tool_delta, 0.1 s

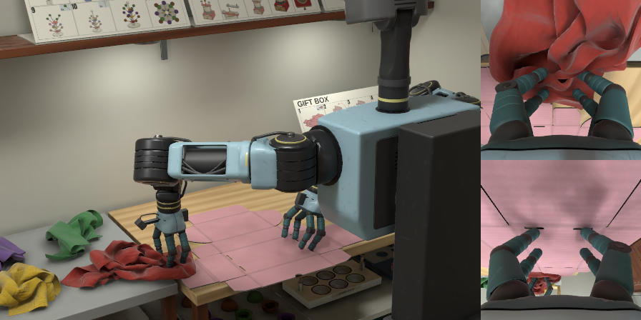R 129 803 1690, -36 91 -20, 50 0 -87, 58, tips 19 -38 130, 19 36 131, -19 39 131, -19 -39 131. L -202 806 1613, -2 100 2, -50 -3 87, 39, tips 19 29 130, 19 -26 130, -19 -27 130, -19 27 130. Base. Camera 827, -1 32 95, 100 3 0

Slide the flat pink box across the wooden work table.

R501500504500499500506t500497500i500504500m500500500r500500500 L500501502500500500469t500487497i500520495m500518495r500482495 B500500500
